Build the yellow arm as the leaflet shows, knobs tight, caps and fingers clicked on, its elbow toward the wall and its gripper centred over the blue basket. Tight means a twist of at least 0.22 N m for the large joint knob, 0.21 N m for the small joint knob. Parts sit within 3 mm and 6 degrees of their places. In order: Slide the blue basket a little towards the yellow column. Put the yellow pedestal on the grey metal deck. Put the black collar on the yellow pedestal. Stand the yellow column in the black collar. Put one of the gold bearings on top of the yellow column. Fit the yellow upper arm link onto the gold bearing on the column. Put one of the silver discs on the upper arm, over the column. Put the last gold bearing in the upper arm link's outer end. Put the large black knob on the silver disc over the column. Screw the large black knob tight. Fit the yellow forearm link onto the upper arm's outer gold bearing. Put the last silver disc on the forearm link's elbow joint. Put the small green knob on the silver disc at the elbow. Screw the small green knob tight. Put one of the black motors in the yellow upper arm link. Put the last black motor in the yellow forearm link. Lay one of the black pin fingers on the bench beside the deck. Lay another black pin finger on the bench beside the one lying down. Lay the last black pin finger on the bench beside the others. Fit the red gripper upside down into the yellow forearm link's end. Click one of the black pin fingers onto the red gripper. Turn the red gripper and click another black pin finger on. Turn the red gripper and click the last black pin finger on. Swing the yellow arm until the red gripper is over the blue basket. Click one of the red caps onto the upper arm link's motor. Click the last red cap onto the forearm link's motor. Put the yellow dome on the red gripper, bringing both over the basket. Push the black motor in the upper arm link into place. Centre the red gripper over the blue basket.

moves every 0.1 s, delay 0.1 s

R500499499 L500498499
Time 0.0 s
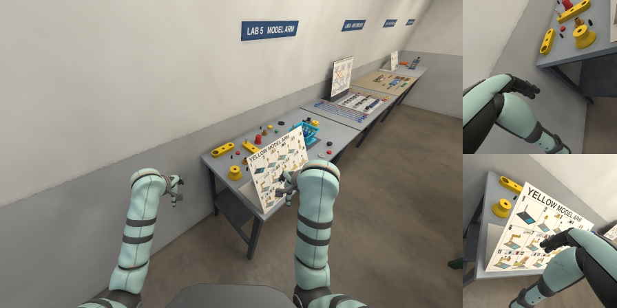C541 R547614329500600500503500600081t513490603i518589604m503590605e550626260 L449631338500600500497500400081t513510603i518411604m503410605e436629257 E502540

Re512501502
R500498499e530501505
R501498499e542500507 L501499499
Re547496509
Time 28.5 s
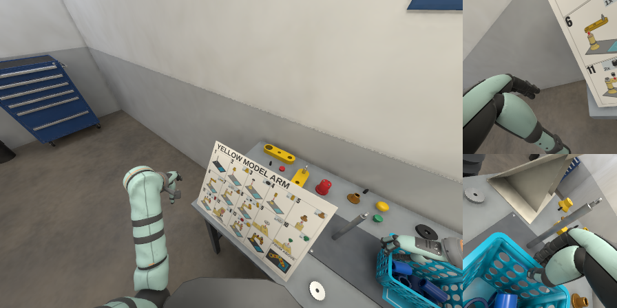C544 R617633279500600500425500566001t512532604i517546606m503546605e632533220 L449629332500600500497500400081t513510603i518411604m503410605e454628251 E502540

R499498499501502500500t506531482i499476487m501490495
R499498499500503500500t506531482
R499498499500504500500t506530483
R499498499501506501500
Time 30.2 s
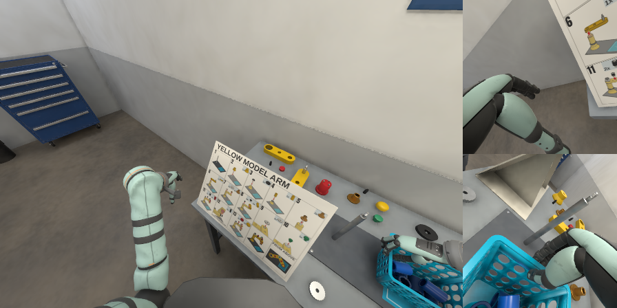C544 R617633279500600500432500573006t511530604i518549606m504549605e631533218 L449629332500600500497500400081t513510603i518411604m503410605e454628251 E502540

Ri500513499m500511500
Ri500507500m500510500
Rm500503500
hold
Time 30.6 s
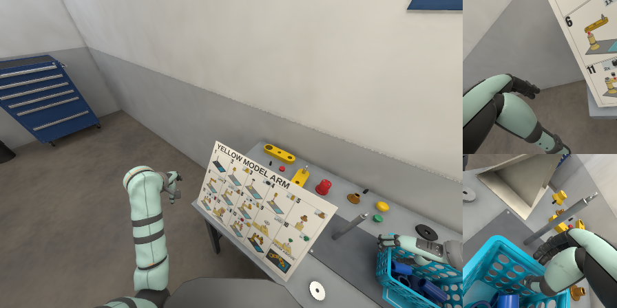C544 R617633279500600500432500573028t512520604i518561605m504561605e631533217 L449629332500600500497500400081t513510603i518411604m503410605e454628251 E502540

R499496499t501497500i500502500m500501500
R499486499
R499474499t501496500i500503500m500503500
R498465501t500492500i500508500m500508500
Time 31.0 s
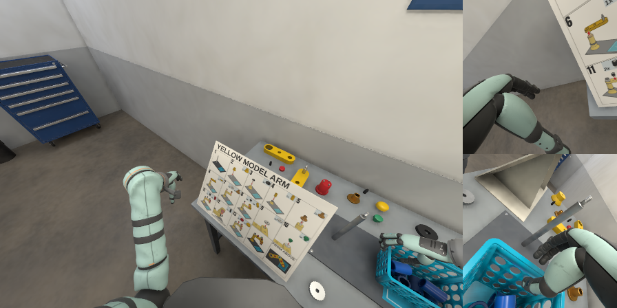C544 R617629279500600500432500573032t513517604i518562605m504562605e631532216 L449629332500600500497500400081t513510603i518411604m503410605e454628251 E502540

R497460504t500487500i500512500m500513500
R495458514499502501500t500483500i500516500m500516500
R492458525498504503500
R489466536498505503500t500493500
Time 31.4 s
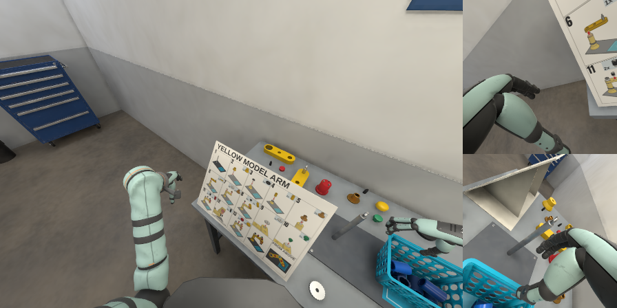C544 R617614282500600500433500574057t513505604i518574605m504575605e627527209 L449629332500600500497500400081t513510603i518411604m503410605e454628252 E502540

R486478545498506503500
R484488550498506504500
R483495551498507504500
R482499550498508504500
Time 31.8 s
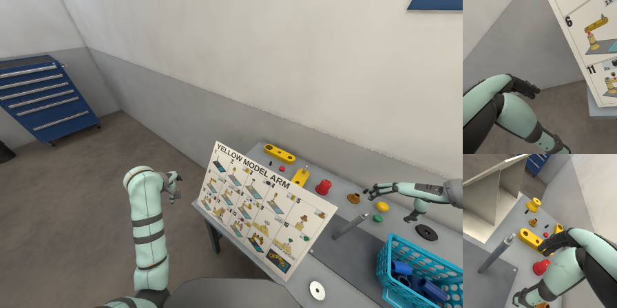C544 R610604303494600495440500580070t513498604i518580605m504580605e630527221 L449629332500600500497500400081t513510603i518411604m503410605e454628251 E502540

R480500549498508504500
R477501549498508504500
R475502548499508505500e498513545
R472502546499509505500e494510544
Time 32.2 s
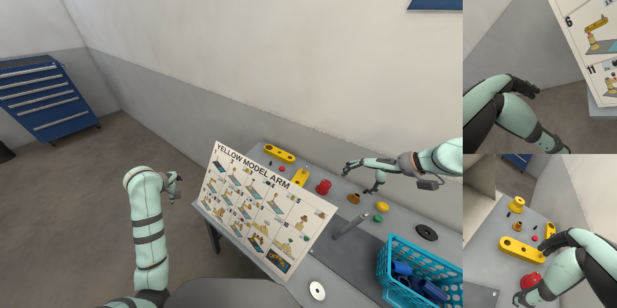C544 R603604323487599492449501586070t513498604i518580605m504581605e633534241 L449629332500600500497500400081t513510603i518411604m503410605e454628251 E502540

R469501543498509504500e490509545
R466502541499509505500e487508543
R464502539499509505500
R461502536499509505500
